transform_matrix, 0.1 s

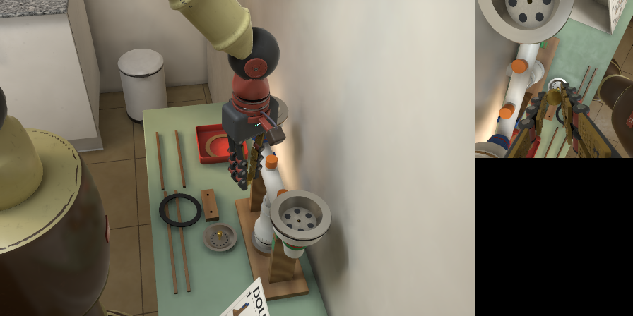R 506 -53 322, 0 0 -100, -93 -38 0, 22. Camera 351 -675 1011, 15 69 -71, 98 -19 2
matrix: 0.377 -0.926 0.001 0.506 -0.926 -0.377 0.002 -0.053 -0.002 -0.001 -1.000 0.322; gripper: 0.022

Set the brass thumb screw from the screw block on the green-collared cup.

matrix: 0.472 -0.882 -0.009 0.522 -0.882 -0.472 0.002 -0.088 -0.006 0.007 -1.000 0.362; gripper: 0.013
